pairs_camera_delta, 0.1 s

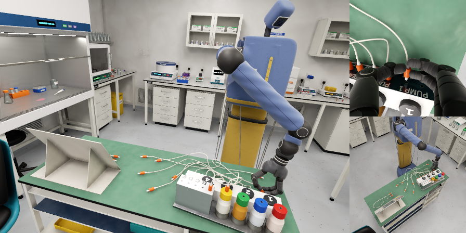R 438 373 939, -30 89 34, 90 38 -22, 3, tips 0 -15 160, 15 8 160, -15 14 162. Base. Camera 718, 6 -92 -38

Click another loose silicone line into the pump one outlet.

position x=-1 y=+3 z=-6 rotation rx=+0.0 ry=+0.0 rz=-0.1 grip=-3 thumb thumb_x=+0 thumb_y=+14 thumb_z=-9 index index_x=+0 index_y=-9 index_z=-5 middle middle_x=+0 middle_y=-14 middle_z=-8 | base forward=+0 left=+0 turn_left=+0.0
